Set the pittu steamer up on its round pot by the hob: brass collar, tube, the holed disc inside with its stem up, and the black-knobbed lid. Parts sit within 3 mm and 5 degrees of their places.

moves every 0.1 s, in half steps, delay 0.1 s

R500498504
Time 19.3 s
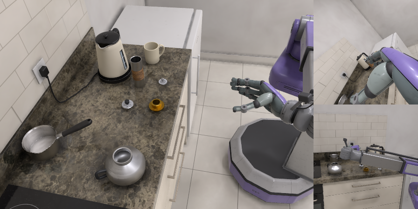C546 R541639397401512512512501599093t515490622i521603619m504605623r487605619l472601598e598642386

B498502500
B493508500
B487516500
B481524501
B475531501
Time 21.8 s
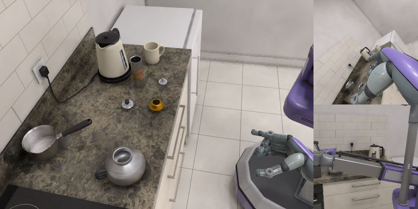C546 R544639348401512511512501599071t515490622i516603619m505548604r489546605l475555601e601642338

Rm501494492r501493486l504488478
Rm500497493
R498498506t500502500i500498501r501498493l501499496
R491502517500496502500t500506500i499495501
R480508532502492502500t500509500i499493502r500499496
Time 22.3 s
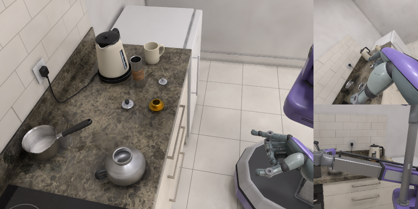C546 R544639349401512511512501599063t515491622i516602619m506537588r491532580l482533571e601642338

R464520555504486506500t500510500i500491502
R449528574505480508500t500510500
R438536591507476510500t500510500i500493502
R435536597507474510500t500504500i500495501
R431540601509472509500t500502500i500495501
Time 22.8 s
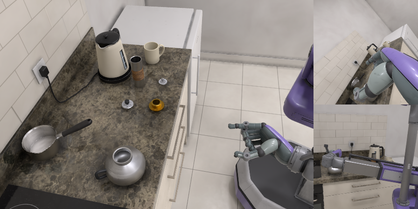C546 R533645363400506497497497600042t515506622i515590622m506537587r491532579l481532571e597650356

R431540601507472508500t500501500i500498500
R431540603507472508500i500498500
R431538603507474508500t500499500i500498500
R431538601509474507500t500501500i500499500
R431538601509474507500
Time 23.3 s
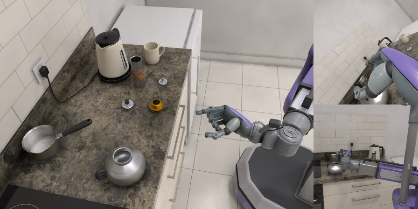C546 R516655387403500475475490596039t515507622i516586622m506537587r491532579l481532571e589663389

R431540601509472507500
R431540603508474505500
R433538603508474503500
R433538603508476503500
R435538603508476501500
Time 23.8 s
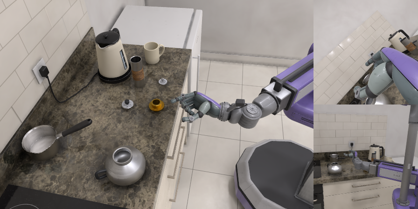C546 R500664410411498454455482587038t515509622i516586622m506537587r491532579l481532571e578674421

R437540605508476497500
R442540607510478495500
R446542608509480491500
R454544610511482487500
R462546611511484481500
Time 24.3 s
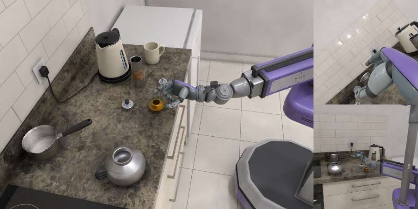C546 R485676436423506437437477575038t515509622i516586622m506537587r491532579l481532571e565682455

R474550606512488477500
R483550597512492475500
R492546583512496477500
R495544571510500477500
R499542562508504477500
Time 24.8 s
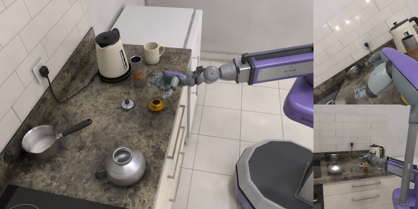C546 R481686456430523433429483568038t515509622i516586622m506537587r491532579l481532571e561682473

R500542560510506475500
R507550568512508471500
R511560571516512467500
R515566571515514465500
R519566565516516467500
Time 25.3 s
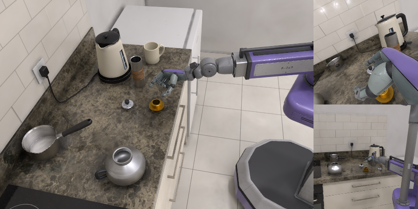C546 R482700472434546440430493571038t515509622i516586622m506537587r491532579l481532571e561682483

R520564559516518467500
R522554549514516473500
R517538535511512479500
R511522519507508487500
hold
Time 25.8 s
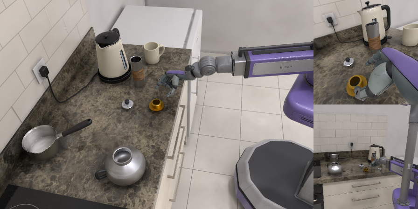C546 R487715484440566454439500579038t515509622i516586622m506537587r491532579l481532571e561683486

R502500502502502498500
hold
hold
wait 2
R504498500
hold
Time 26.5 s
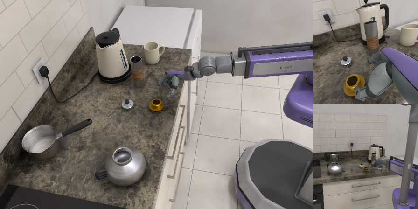C546 R487715484441567455440500580038t515509622i516586622m506537587r491532579l481532571e560683486

hold
hold
R496506494
R489518487
R478534474
R471544466
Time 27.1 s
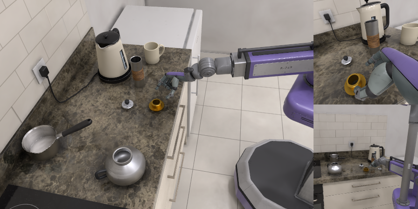C546 R485718483441567455440500580038t515509622i516586622m506537587r491532579l481532571e558686484

R472540468500498500500
R478530480
R489514491
hold
hold
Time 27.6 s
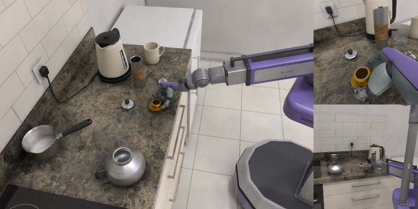C546 R480725477441567455439500579038t515509622i516586622m506537587r491532579l481532571e553691480

hold
Rt500502500i500490501
R502498502t500503500i500489501
Ri500492500
Rt499503500i499500500
Rt500502500i500507500
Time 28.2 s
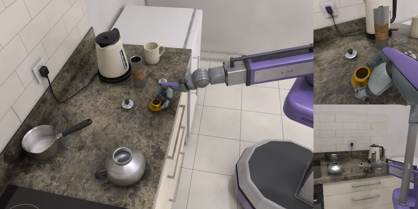C546 R480725477441567455439500579031t515511622i516577623m506537587r491532579l481532571e553691480

Rt500503500i500507500
Rt500505500
Rt500505500i500503500
hold
Rt500498500
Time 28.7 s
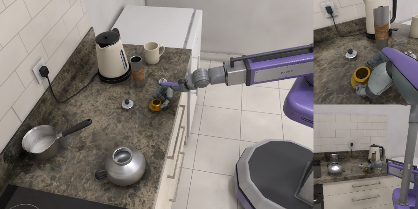C546 R480725477441567455439500579029t515517622i516585623m506537587r491532579l481532571e553691480

Rt501502499i500495500m500499499r500499498l501500499
Rt501508498i500489500m500498496r500499496l501499497
Rt501514497i501484500r500499496l502499496
Rm500498496r500499496l502499496
Rt501513498i501487499m501498496r500499496l502500496
Rm501498496r500499496l502500496
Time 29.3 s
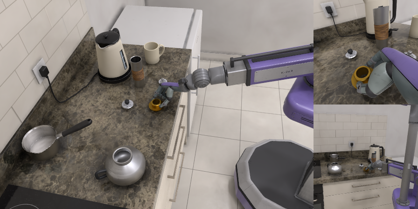C546 R480725477441567455439500579020t515520621i516577623m506534583r491530575l483531566e553691480

R502492500t501513497m500499496r500499496l501499496
R502480500m500499496r500499496l501499496
R497466490m500499496r500499496l500500497
R490452473500498500500m500499496r500499496l500500498
R480448445500496500500m500499496r500499496l500500498
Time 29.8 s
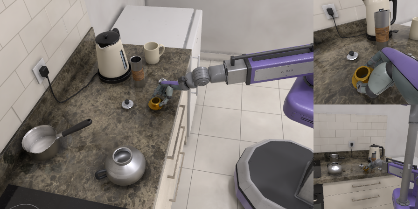C546 R479721476441567455439500579019t515521621i516577623m507532576r492529569l483530559e553689480

R470450422500494502500m500500496r500500496l500501498
R465456406500492502500
R463456400500492500500
R463458400500492500500m500501498r500500497
R463458402500490500500
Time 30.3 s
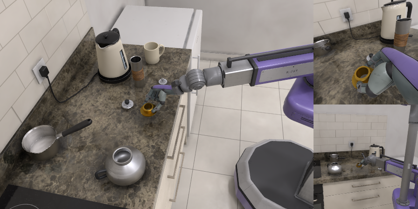C546 R471711455444567452435500576019t515521621i516577623m507532572r492528566l483531557e546680466

R465458402498490502500
R465456402498492502500
R465456400498492502500
R463458400500492500500
R463458406500490500500
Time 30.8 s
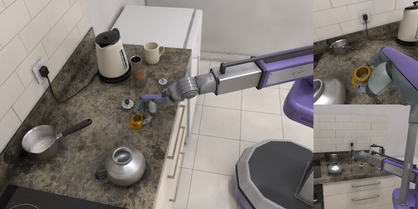C546 R461700428448567448429500571019t515521621i516577623m507533570r492528564l483531556e533670444

R468462412500492500500
R475468428498494502500
R482476451498496502500
R492484475
R497492490500498500500
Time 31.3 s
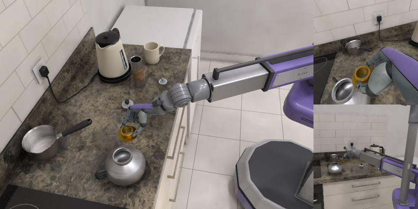C546 R455694413450567445426500568019t515521621i516577623m507533570r492528564l483531556e526665433

hold
hold
hold
hold
Rt503513497
hold
